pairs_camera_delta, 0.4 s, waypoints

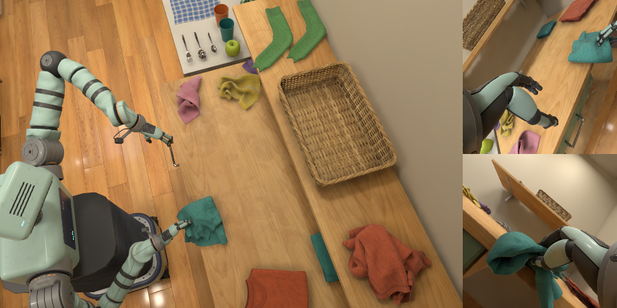R -171 275 1303, 70 -17 70, 52 -55 -65, 5, tips 11 30 105, 19 46 106, 7 49 106. L -272 -44 1247, 3 38 93, -99 -12 9, 61, tips 12 -3 105, 18 -76 105, 3 -76 105. Base. Camera 2130, -4 -38 -93

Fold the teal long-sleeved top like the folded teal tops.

R: position x=+2 y=+1 z=+6 rotation rx=+3.2 ry=+8.3 rz=-3.5 grip=-5 thumb thumb_x=+6 thumb_y=+35 thumb_z=-20 index index_x=-3 index_y=-23 index_z=-13 middle middle_x=-3 middle_y=-15 middle_z=-8 | L: position x=+0 y=+0 z=+0 grip=-1 thumb thumb_x=+0 thumb_y=+0 thumb_z=+0 index index_x=+0 index_y=+0 index_z=+0 middle middle_x=+0 middle_y=+0 middle_z=+1 | base forward=+0 left=+0 turn_left=+0.0
